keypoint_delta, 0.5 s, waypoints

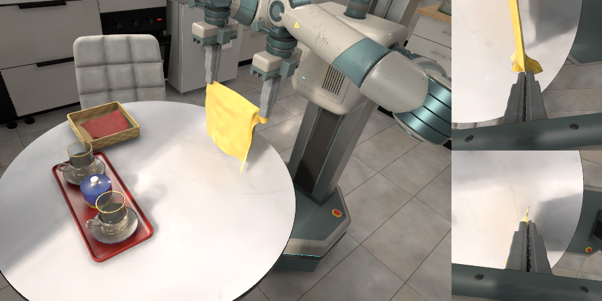R 3 438 841, -1 100 0, 73 0 69, 2. L 151 438 687, 0 100 1, 72 0 69, 1. Camera 1409, 7 64 76, 99 -11 0

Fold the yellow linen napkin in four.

R500501499497501498504501504 L500500499498500495505500502
